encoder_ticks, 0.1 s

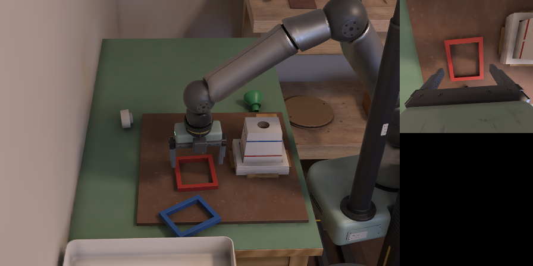R joints -86 28 -2 97 -10 55 98, 126 521 894, 15 -2 -99, -14 -99 0, 110. Torso joints 426. Base. Camera -1019 840 1904, 76 -22 -61, -26 -96 2
1072,2370,2026,3154,1939,2677,3160,110,426,0,0,2048

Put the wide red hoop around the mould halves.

1072,2373,2026,3156,1939,2672,3160,110,426,0,0,2048
